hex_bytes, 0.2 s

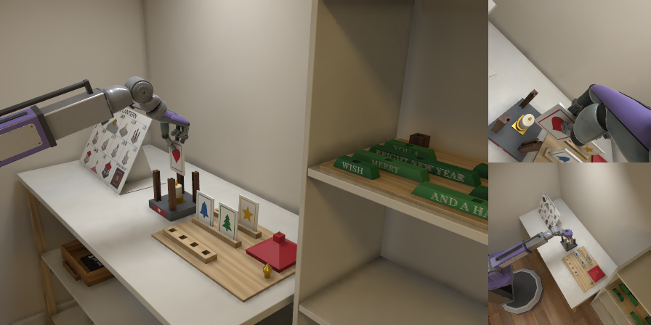R -209 455 1355, 8 100 -4, 73 -3 68, 0, tips 15 39 121, 23 54 121, 6 53 123, -8 28 64, -17 31 56. Base. Camera 1494, 0 35 94, 100 -1 0

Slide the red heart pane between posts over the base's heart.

93F7357967F77F17F0FEA800800800800800800800800800800800800800800800800800800
